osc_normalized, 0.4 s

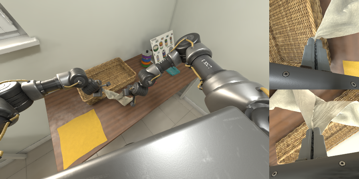R 517 -82 197, 53 34 -78, -8 93 35, 2. L 601 81 204, 50 -12 -85, -83 19 -52, 2. Base. Camera 120 -23 786, 56 -19 -81, -32 -95 0

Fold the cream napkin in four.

[0.119, -0.046, 0.099, -0.241, -0.160, 0.337, 0.95, -0.038, 0.059, 0.063, -0.089, -0.022, 0.121, 0.94, 0.000, 0.000, 0.000]
